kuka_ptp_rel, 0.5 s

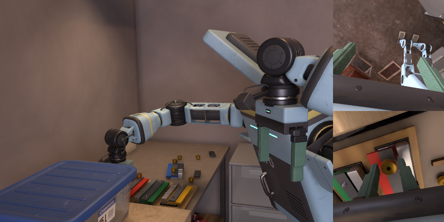R joints 111 43 -102 75 -87 79 -23, 584 -324 60, 0 0 -100, 81 -58 0, 33. L joints 169 73 -108 119 -56 115 -129, 311 368 365, 0 1 -100, 0 -100 -1, 110. Torso joints 453. Base. Camera 653 941 589, -20 -96 -17, -98 21 -3

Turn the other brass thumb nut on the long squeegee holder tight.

R: PTP_REL {A1 -0.03, A2 0.01, A3 0.04, A4 0.04, A5 -0.10, A6 0.01, A7 6.30}
R: GRIP(17.3)
